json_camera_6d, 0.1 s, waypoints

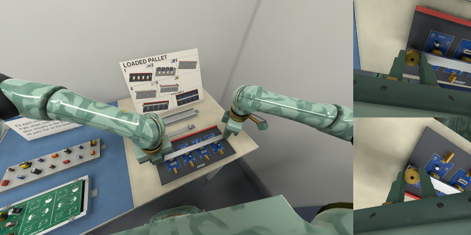R 227 71 533, 1 64 77, -45 69 -57, 26. L -74 163 455, 0 64 77, 92 -30 25, 25. Base. Head -10 50. Camera 521, 0 -64 -77
{"right": {"position": [0.227, 0.071, 0.533], "rotation": [0.892, 0.345, -0.291, -0.452, 0.690, -0.566], "gripper": 0.026}, "left": {"position": [-0.074, 0.163, 0.455], "rotation": [-0.390, -0.710, 0.587, 0.921, -0.301, 0.248], "gripper": 0.025}, "base": [0.000, 0.000, 0.000], "head": [-0.176, 0.874]}

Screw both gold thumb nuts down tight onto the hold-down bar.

{"right": {"position": [0.227, 0.071, 0.533], "rotation": [0.665, 0.572, -0.481, -0.747, 0.515, -0.421], "gripper": 0.017}, "left": {"position": [-0.074, 0.163, 0.456], "rotation": [-0.034, -0.770, 0.638, 0.999, -0.028, 0.019], "gripper": 0.018}, "base": [0.000, 0.000, 0.000], "head": [-0.169, 0.860]}
